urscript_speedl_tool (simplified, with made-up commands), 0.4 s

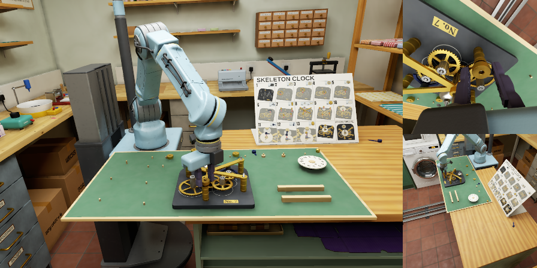R 4 390 635, 0 100 0, -78 0 -63, 32. Base. Camera 482, -2 38 93, 100 5 0

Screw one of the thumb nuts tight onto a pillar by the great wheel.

speedl(in_tool([-0.029, 0.015, -0.001, 0.01, 0.01, -2.12]), a=5)
rq_move(143)
set_base([0.000, 0.000, 0.000])
